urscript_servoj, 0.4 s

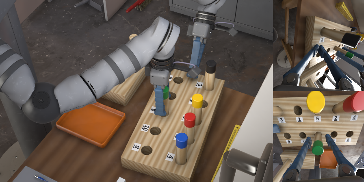R joints 55 24 -57 85 102 -128 93, 576 -146 99, 0 0 -100, 0 -100 0, 54. L joints 57 13 -54 47 117 -91 37, 640 18 65, -9 -66 -75, -10 -74 67, 0. Camera 749 -983 1073, -19 65 -73, 97 23 -5
servoj([0.9686, 0.4276, -0.9892, 1.4786, 1.7815, -2.2280, 1.6240]) # right
rq_move(143) # right
servoj([0.9958, 0.2270, -0.9339, 0.8187, 2.0341, -1.5816, 0.6417]) # left
rq_move(255) # left

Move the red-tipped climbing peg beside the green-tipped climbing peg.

servoj([1.0104, 0.4393, -1.0028, 1.4954, 1.8451, -2.2617, 1.6654]) # right
servoj([0.9931, 0.2207, -0.9337, 0.8038, 2.0292, -1.5771, 0.6290]) # left
